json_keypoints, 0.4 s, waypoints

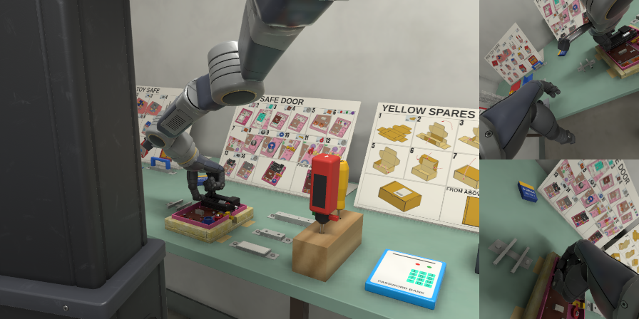R 557 99 35, -4 -14 -99, 91 -41 2, 0, tips 17 34 106, 19 54 108, 6 43 70, -10 41 62, -21 40 57. L 428 346 130, 0 0 -100, -98 17 0, 90, tips 15 6 124, 23 -99 125, 6 -99 125, -10 -40 66, -21 -39 59. Base. Camera -414 -250 428, 93 25 -27, 26 -97 -1
{"right": {"points": [561.5, 115.2, 154.0, 547.6, 102.6, 35.1, 565.9, 94.5, 35.5], "thumb": [17.1, 34.5, 106.4], "index": [18.8, 53.8, 108.1], "middle": [6.4, 43.5, 70.3], "ring": [-9.6, 40.9, 62.5], "little": [-20.9, 40.0, 56.8]}, "left": {"points": [428.5, 345.7, 250.0, 374.1, 355.8, 130.1, 482.9, 336.6, 130.0], "thumb": [15.5, 6.3, 124.2], "index": [23.4, -99.2, 124.9], "middle": [6.0, -99.3, 124.8], "ring": [-9.8, -40.2, 65.9], "little": [-21.0, -39.2, 59.4]}, "base": [0.0, 0.0, 0.000]}

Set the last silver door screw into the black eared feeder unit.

{"right": {"points": [561.5, 114.5, 151.2, 547.6, 102.0, 32.3, 565.9, 93.8, 32.7], "thumb": [17.5, 36.7, 105.1], "index": [19.2, 52.4, 107.4], "middle": [6.3, 43.5, 70.3], "ring": [-9.8, 41.1, 63.0], "little": [-20.5, 40.0, 56.8]}, "left": {"points": [428.6, 345.8, 249.8, 374.2, 355.9, 129.9, 483.1, 336.7, 129.8], "thumb": [15.5, 6.9, 123.8], "middle": [6.0, -99.6, 124.8], "ring": [-9.8, -40.1, 66.0], "little": [-21.6, -39.2, 59.8]}, "base": [0.0, 0.1, 0.000]}
